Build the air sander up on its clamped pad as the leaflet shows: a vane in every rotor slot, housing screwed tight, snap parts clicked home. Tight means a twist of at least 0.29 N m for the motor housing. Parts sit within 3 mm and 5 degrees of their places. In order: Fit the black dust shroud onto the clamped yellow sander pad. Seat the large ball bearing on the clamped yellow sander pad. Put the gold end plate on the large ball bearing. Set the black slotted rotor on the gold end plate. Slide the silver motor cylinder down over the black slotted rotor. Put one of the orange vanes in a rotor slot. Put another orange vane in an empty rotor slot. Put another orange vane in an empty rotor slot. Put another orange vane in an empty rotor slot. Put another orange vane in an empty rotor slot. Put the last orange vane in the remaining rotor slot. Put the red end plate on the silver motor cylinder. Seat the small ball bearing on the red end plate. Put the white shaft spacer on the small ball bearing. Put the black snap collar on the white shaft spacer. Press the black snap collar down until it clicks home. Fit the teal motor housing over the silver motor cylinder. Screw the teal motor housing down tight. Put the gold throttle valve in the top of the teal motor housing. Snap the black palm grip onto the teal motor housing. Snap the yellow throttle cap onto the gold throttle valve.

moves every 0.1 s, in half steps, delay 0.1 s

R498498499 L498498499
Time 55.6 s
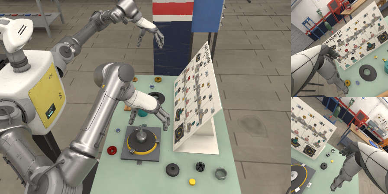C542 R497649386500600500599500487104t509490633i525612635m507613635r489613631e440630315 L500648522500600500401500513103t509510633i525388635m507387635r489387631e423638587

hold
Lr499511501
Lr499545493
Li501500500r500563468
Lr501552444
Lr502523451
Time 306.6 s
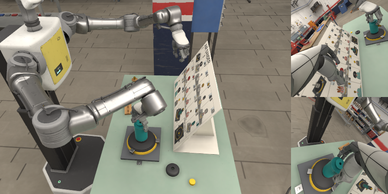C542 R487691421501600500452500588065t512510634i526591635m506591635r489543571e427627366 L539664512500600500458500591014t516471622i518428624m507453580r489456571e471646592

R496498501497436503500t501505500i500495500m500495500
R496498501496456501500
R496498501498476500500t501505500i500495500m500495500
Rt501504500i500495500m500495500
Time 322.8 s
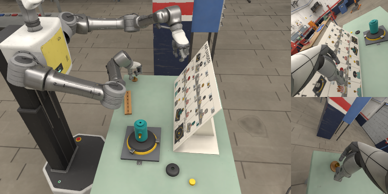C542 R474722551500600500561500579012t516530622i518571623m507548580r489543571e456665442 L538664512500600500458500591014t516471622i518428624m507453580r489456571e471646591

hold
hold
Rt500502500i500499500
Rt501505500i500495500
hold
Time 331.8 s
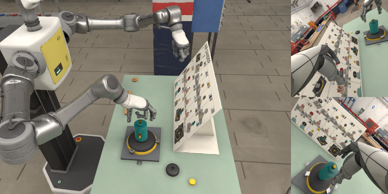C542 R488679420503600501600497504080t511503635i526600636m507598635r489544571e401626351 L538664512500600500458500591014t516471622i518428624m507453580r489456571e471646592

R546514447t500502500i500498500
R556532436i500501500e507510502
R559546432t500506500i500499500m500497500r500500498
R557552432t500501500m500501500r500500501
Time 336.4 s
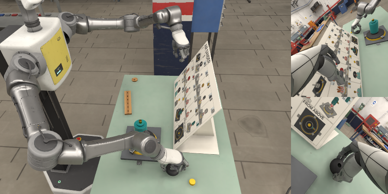C542 R522722384503600500600497504052t513514634i526582636m507583635r489545562e412649358 L539664512500600500458500591014t516471622i518428624m507453580r489456571e471646592

R474430527t501519497r500501499e491460488
R464422538t501519497r500501499
R456418548t501519497
R452418555t501518497
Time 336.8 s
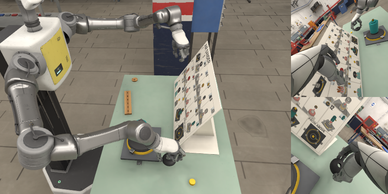C542 R517707389504600500600496503052t513515634i526582636m507583635r489546560e408640355 L538664512500600500458500591014t516471622i518428624m507453580r489456571e471646592

R449418558t501518497
R445420561t501519497
R443424562t501519497
R444426564t501519497
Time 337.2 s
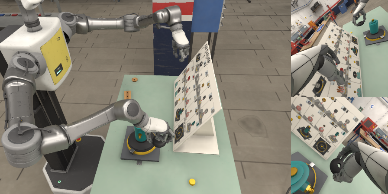C542 R506690401504600500600496503052t513515634i526582636m507583635r489546560e403632352 L538664512500600500458500591014t516471622i518428624m507453580r489456571e471646592

R443436562t501519497e500464500
R447446559t501518498
R451464551t501518498
R458482546t501519497
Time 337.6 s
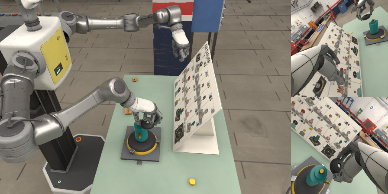C542 R495676414504600500600496503052t513515634i526582636m507583635r489546560e401625351 L538664512500600500458500591014t516471622i518428624m507453580r489456571e471646592

R469502534500498502500t501519497
R479518524t501519497
R487524514t501519497
R493522506t501519497
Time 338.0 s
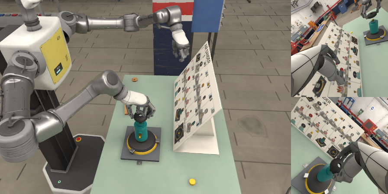C542 R488676421504600500600496504052t513515634i526582636m507583635r489546560e402626352 L538664512500600500458500591014t516471622i518428624m507453580r489456571e471646592

R497514503t501519497
R497504503t501518497
Rt501518497
Rt501519497
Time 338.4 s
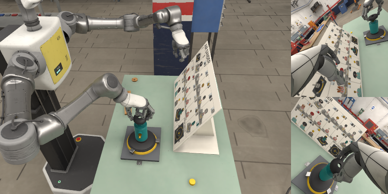C542 R487680422503600500600497504052t513515634i526582636m507583635r489546560e402628352 L538664512500600500458500591014t516471622i518428624m507453580r489456571e471646592

Rt501519498
R499502502500500502500t501519498
R500508502t501519498
R500510502t501519497
R498508500t501519497
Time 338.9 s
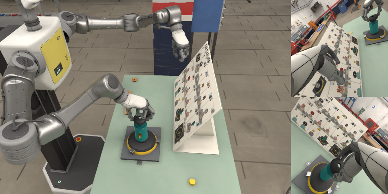C542 R488681422502600500600498504052t513515634i526582636m507583635r489546560e403628352 L538664512500600500458500591014t516471622i518428624m507453580r489456571e471646592

R496508501t501519497
R496510501t500518497
R499510502t500518497
R499510502t501519497
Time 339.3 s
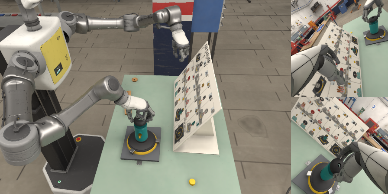C542 R487684422502600501600498504052t513515634i526582636m507583635r489546560e403630352 L538664512500600500458500591014t516471622i518428624m507453580r489456571e471646592

R498510500t500519497
R498508500t500519497
R496508501t500519497
R496508501t500518498
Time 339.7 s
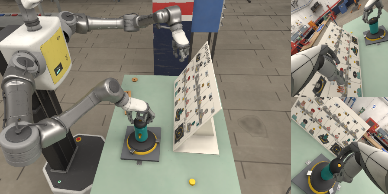C542 R488686422502600501600498504052t513515634i526582636m507583635r489546560e403632352 L538664512500600500458500591014t516471622i518428624m507453580r489456571e471646592

R499506502t500519497
Rt500519497
Rt500519497
Rt500519498
Rt501522497i499489498m500490498
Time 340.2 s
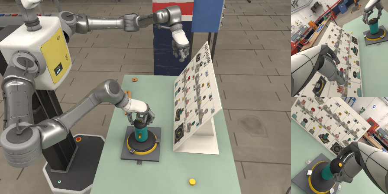C542 R488687422502600500600498504052t513515634i526582636m507583635r489546560e403633352 L538664512500600500458500591014t516471622i518428624m507453580r489456571e471646592

R498502500t502534493i498483497m499484496r500500501
R498506500t503540490i498480496m499481495
R498510500t503541489i498479495m499480494
R498514500t503541489
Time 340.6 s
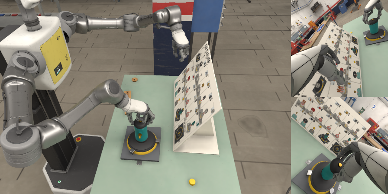C542 R488688422503600500600497504051t513515634i526581636m506583635r489546561e403633352 L538664512500600500458500591014t516471622i518428624m507453580r489456571e471646592

R498518500t503541488r500500499
R498522500t503541489
R498522500t504541489
Rt504541489
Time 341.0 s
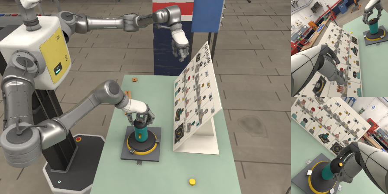C542 R488688422503600500600497504050t513515634i526580635m506582635r489546560e403634352 L538664512500600500458500591014t516471622i518428624m507453580r489456571e471646591

R498514500t504541489
R498506500t504541489e504496501
R498500500t504541489
R498496500t504541489
R498496500t504541489
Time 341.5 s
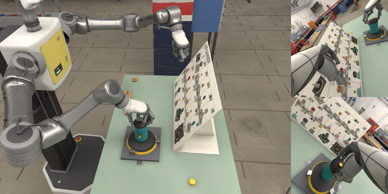C542 R488688422502600500600498504050t513515634i526580635m506582635r489546560e403632352 L538664512500600500458500591014t516471622i518428624m507453580r489456571e471646591

R496496501t504541489
Rt504541489
Rt504541489
Rt504541489
Rt504541489
Rt502524496i498489498m500489497
R498498500t500502500i500499500m500499500
Rt500499500i500501500m500501500
hold
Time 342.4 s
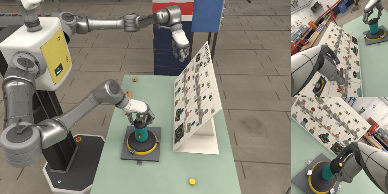C542 R488688422502600501600498504052t513514634i526581635m506583635r489546560e403632352 L538664512500600500458500591014t516471622i518428624m507453580r489456571e471646592

R498496500t500500499
Ri500501500m500501500
R498490500t499496500i500504500m500504500
R496480501t499495500i499509500m500508500r500498505
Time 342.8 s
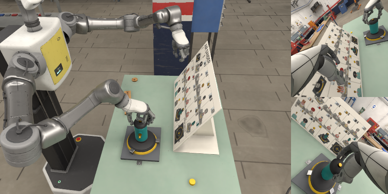C542 R488688422502600500600498504056t512512633i527583635m506584635r489546560e403632352 L538664512500600500458500591014t516471622i518428624m507453580r489456571e471646592

R497472503t499494500i499511500m500510500
R499470502t499495500i499510500m500509500r500499507
R499474502t500498500r500499506
Rm500502500r500499505
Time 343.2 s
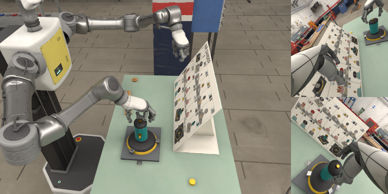C542 R488683422502600501600498504073t511505633i526594636m506595635r489544565e403629352 L538664512500600500458500591014t516471622i518428624m507453580r489456571e471646592

Rr500499503
R498498500r500500502
hold
Rm500499500
Rt499497501i498504501m500489498
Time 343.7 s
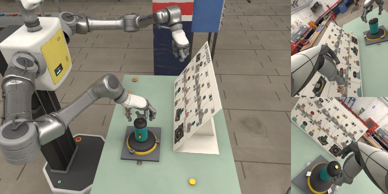C542 R488681422502600500600498504076t511505633i525597636m506597635r489543571e403628352 L538664512500600500458500591014t516471622i518428624m507453580r489456571e471646592

Rt499492501i495510500m499467483
Rt498488500i493513499m500454459
Rt498489499i493510498m501467453
Rm501486466
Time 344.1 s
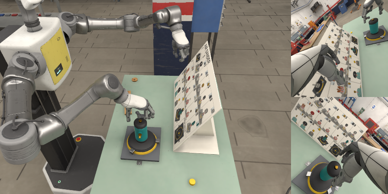C542 R488681422502600500600498504073t510499634i522605636m505571624r489544571e403628352 L538664512500600500458500591014t516471622i518428624m507453580r489456571e471646592

Rm501497485
Rm500499495
hold
R498492500t501505501i500497501
